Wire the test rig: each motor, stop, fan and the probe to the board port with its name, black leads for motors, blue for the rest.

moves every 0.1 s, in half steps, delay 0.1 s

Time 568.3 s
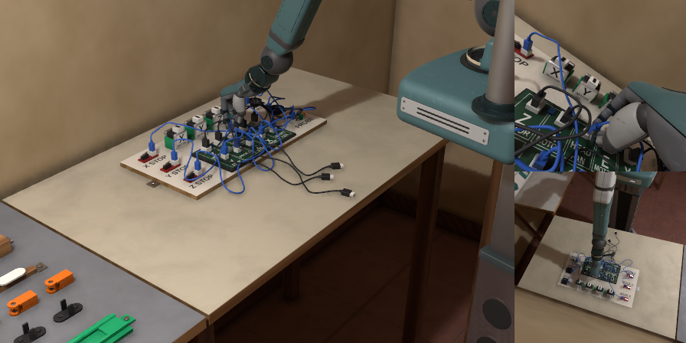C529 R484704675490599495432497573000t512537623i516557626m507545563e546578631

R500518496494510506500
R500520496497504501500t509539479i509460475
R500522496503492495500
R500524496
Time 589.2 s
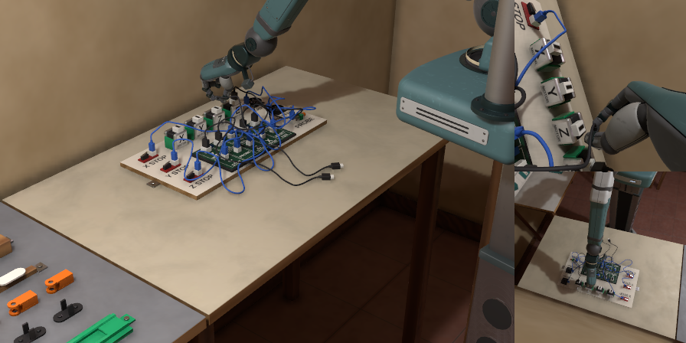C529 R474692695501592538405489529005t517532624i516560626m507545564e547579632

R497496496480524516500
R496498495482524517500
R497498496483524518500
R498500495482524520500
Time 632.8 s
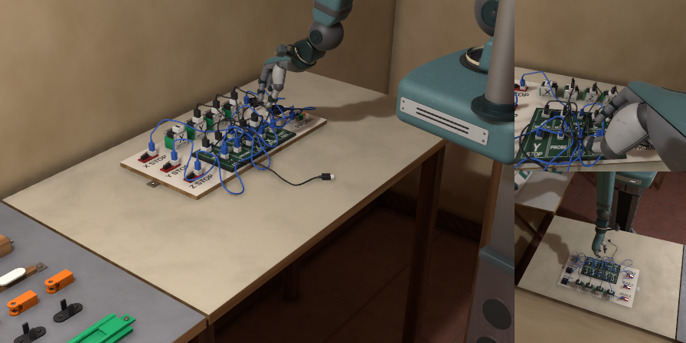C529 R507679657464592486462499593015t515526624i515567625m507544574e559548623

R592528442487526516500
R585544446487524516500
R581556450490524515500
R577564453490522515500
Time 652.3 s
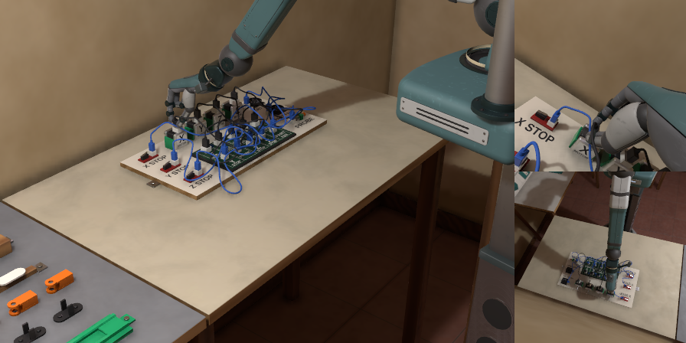C529 R451694665474596498427481565004t515534624i517560626m506545563e538582621

R502502508494502490500
R504502509494502490500
R504502509495500488500
R504502509495500488500
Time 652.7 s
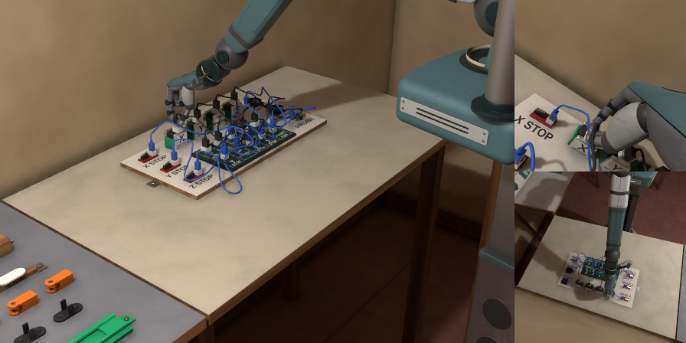C529 R451693666480598494426489567004t515534624i517560626m506545563e538582621

R502502508500492484500
R501504507502488483500
R502506505498498492500
R503506504492510502500
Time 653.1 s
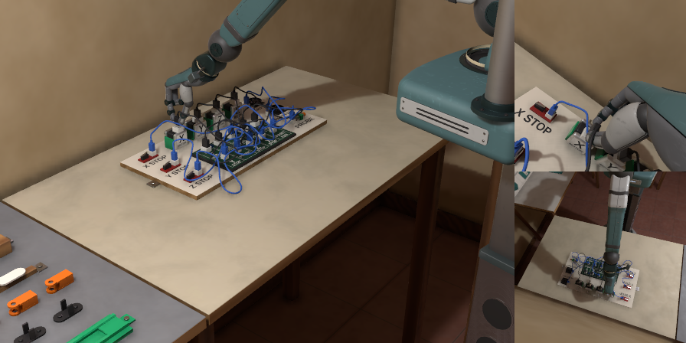C529 R452693667490599493423496564004t516534624i517560626m506545563e538584622

R502506501496506500500
R500508500502494496500
R497508501502494496500
R499508502498502499500
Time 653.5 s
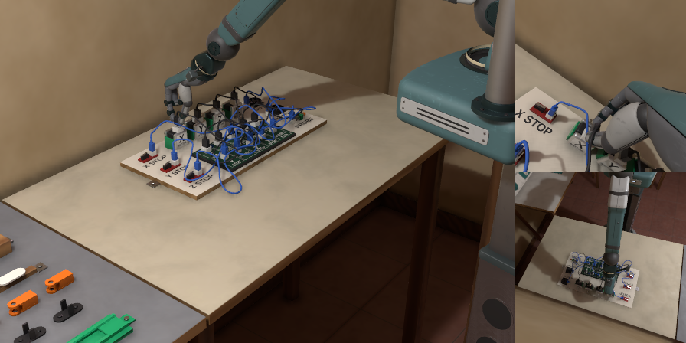C529 R451694667490599491424498565004t516534624i517560626m506545563e538584622

hold
R504508505500500500500
hold
R503508504501498498500
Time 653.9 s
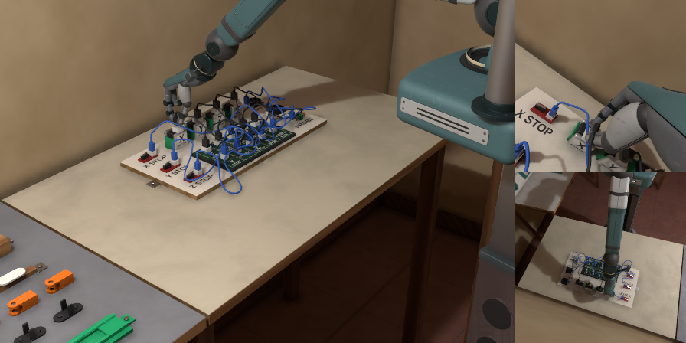C529 R451694667490599491424498565004t516534624i517560626m506545563e538585622

hold
hold
R503508504499504502500t501518494i502482493m500500501
R504508505496506503500t503531487i505470485
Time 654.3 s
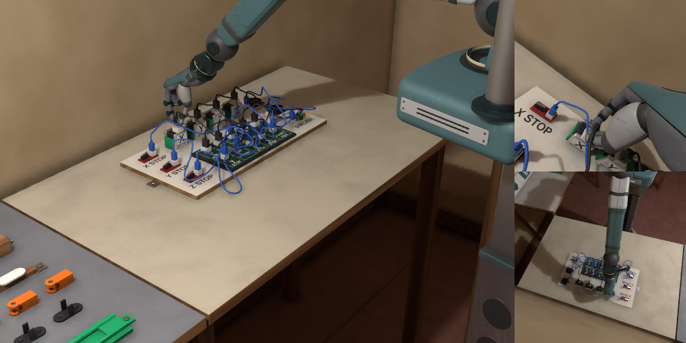C529 R451694667490599491424498565004t516534624i517560626m506545563e538585622

R504510505500500500500t505540478i508461476
R503512504502496496500t505541478i508461476
R504514502498502499500
R504518505494510503500m500501500
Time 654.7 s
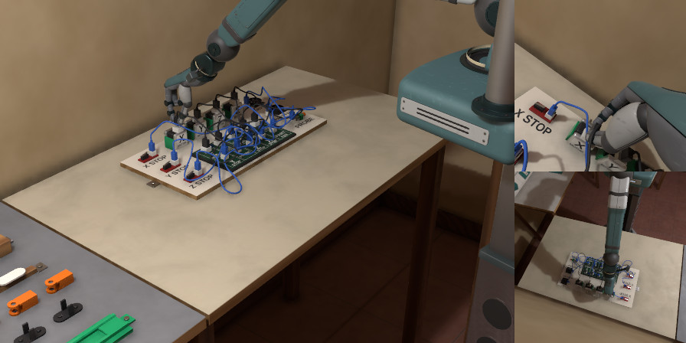C529 R451694667490599491424498565002t516534624i516559625m506545563e538585622

R505520503497504501500i508461476
R504522502505492496500
R502524501503494495500
R504522502498502499500
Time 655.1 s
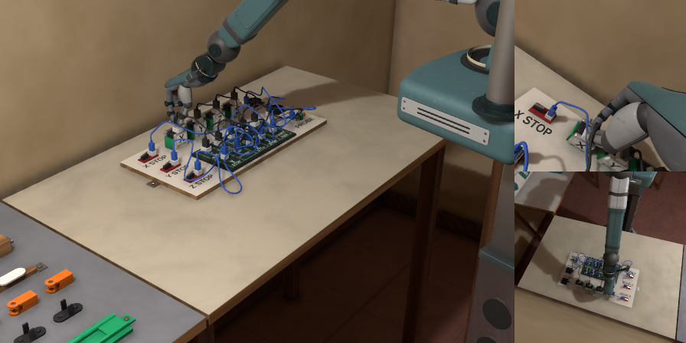C529 R451695667489599491425497566003t516535624i516559625m506545563e538586622

hold
R505520503498502499500
hold
hold
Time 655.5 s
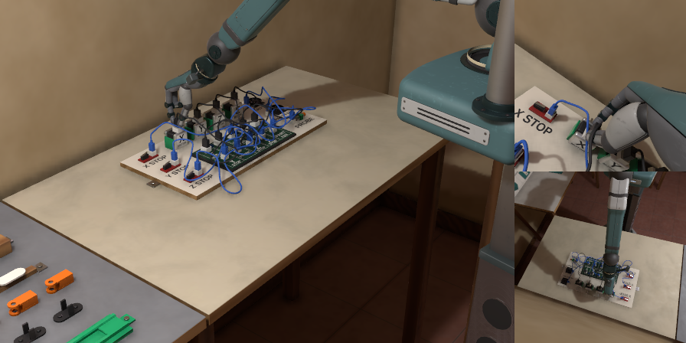C529 R451695667488599491425497567003t516535624i516559625m506545563e538586622

R504514502498502499500t504537481i507464479m500499500
R503510504t501519492i503481491m500500502
R503504504498502499500t500497499i500503499m500499506
R503498504t499489500i499511500m500499509
R505488507t499488501i499512501m500499505
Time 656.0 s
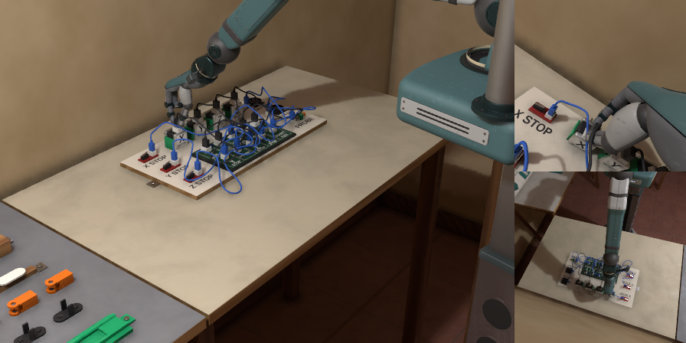C529 R451695667488599490426498567004t516534624i516560625m506545565e538586622

R509478509500502500500t499488501i499510501m500500502
R511472513t500491500i500503500m500500502
R513468514500504500500
R512454511t500501500
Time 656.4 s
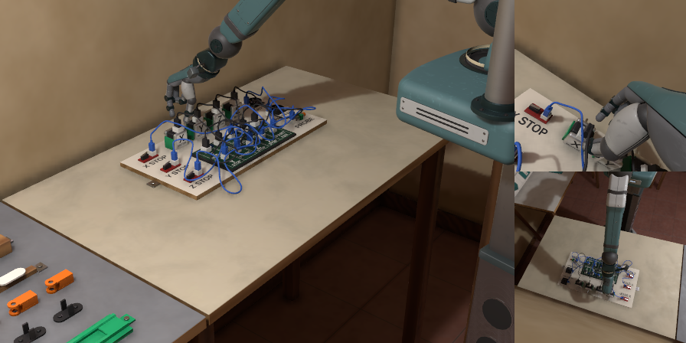C529 R453692669488599490427498568022t515521624i515572626m506544571e539583623

R514438503t500503500m500500502
R531428496501500498500t500504500
R554430492502498496500
R578448489503498495500
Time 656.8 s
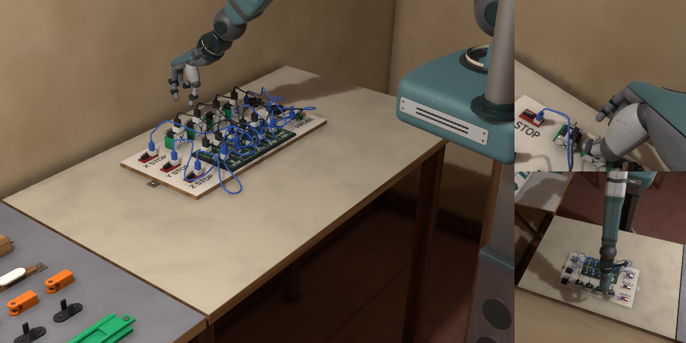C529 R457681670488599490428498569020t515522624i516571625m506544574e542571622

R592470488502500492500
R601484488502500492500
R601486488502500492500
R601488488502502492500
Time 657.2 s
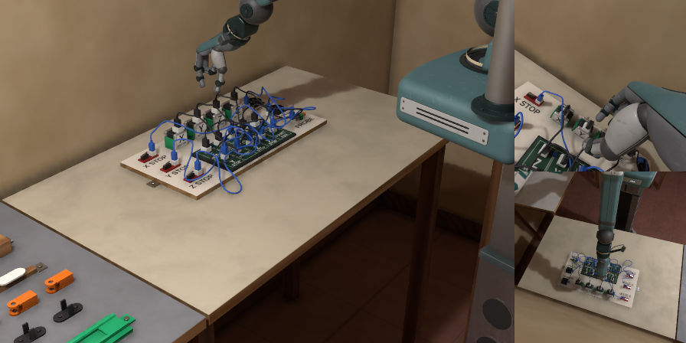C529 R474673668492599492427499569019t515523624i516571625m506544574e550555621

R602488486502502492500
R603490489502502492500
R601488488502502492500
R601488488501504494500
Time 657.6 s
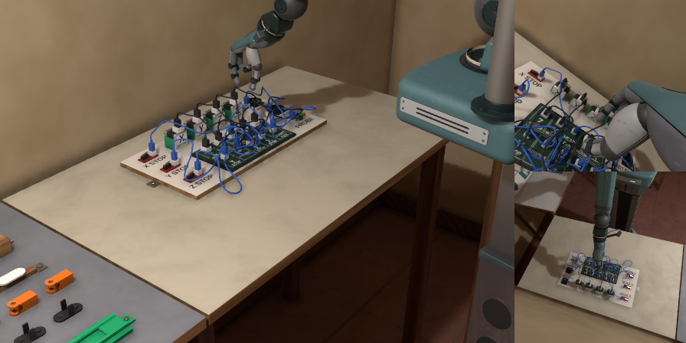C529 R495670665496600494428501569019t515523624i516571625m506544574e559545620

R601488488501504494500
R603490489502504492500
R600490490502504492500
R586490491501506494500
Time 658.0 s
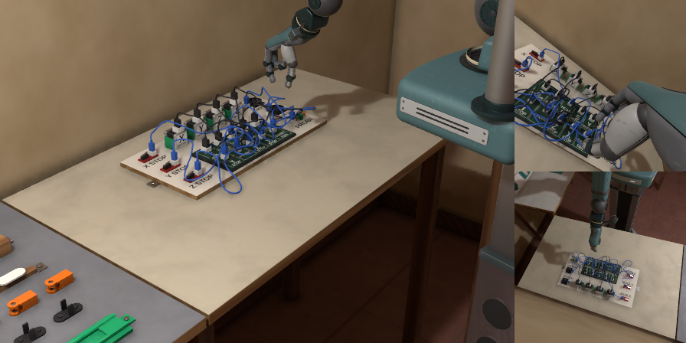C529 R516668662500600496430503571019t515523624i516571625m506544574e568536618

R568492495500506496500
R539496498
hold
hold
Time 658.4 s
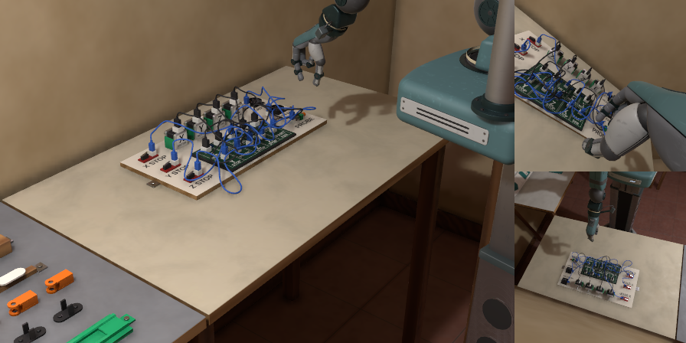C529 R530666661503600497433504574019t515523624i516571625m506544574e575532617

hold
R502500501
hold
hold
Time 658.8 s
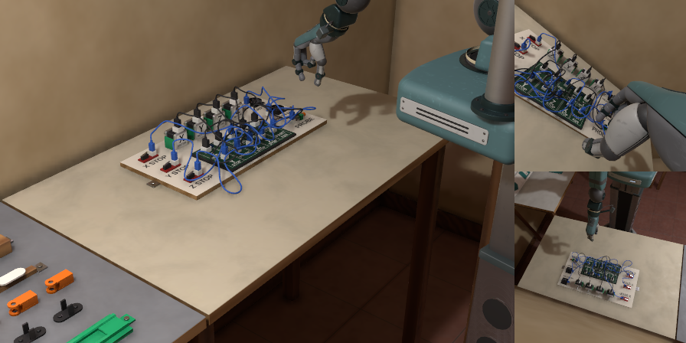C529 R530666661503600496433505574019t515523624i516571625m506544574e575532617

hold
hold
hold
hold
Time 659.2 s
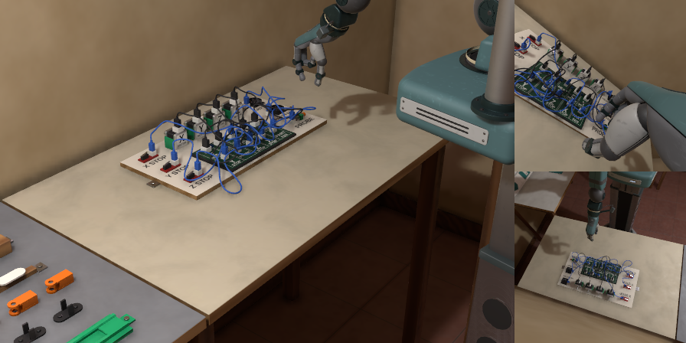C529 R530666661503600496433505574019t515523624i516571625m506544574e575532617

hold
hold
hold
hold
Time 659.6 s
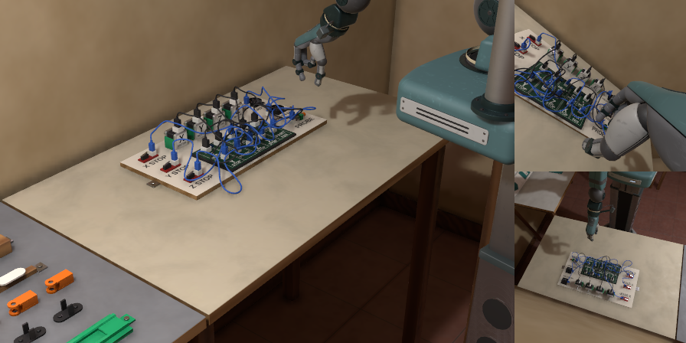C529 R530666661503600496433505574019t515523624i516571625m506544574e575532617

done
